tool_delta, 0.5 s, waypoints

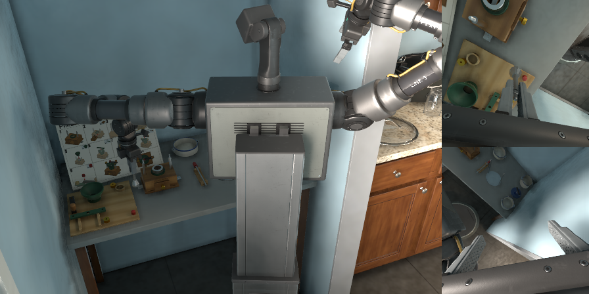R 355 487 1300, -17 83 53, 27 -48 84, 110. L -380 1017 1398, 0 100 0, 59 0 -81, 9. Base. Camera 1201, -2 55 84, 100 3 0

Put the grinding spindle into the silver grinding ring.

R500500500500500500500 L620435501500500508491 B500500500
